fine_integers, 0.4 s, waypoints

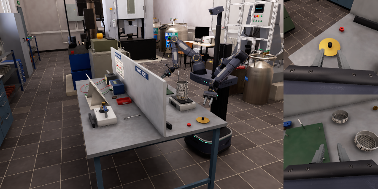R 434 -392 130, 73 -33 -59, -40 -92 2, 35. L 564 436 115, 75 35 -57, 42 -91 0, 35. Base. Camera 1858 1542 848, -47 -80 -36, -85 52 -4
43388,-39241,12980,25851,-5293,13027,3480,56449,43639,11479,-25542,-5671,-13409,3466,0,0,0

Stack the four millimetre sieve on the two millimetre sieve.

42027,-51124,9042,24576,-7691,12717,3480,56449,43620,11491,-25545,-5679,-13407,3466,-1,-12,0
